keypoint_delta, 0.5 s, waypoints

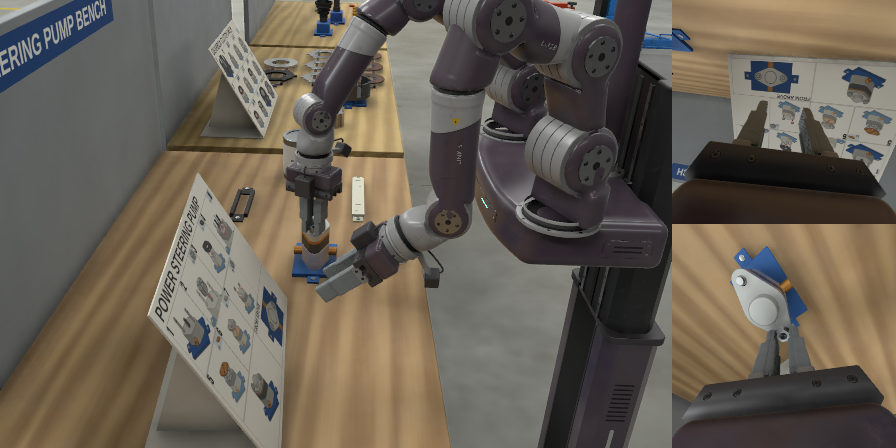R -29 621 1178, 0 100 0, 89 0 -46, 17. L 5 580 914, -75 65 15, -20 0 -98, 45. Base. Camera 729, 1 46 89, 100 -2 0

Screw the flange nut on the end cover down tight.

R496501503508500523489500473 L499500500 B500500500
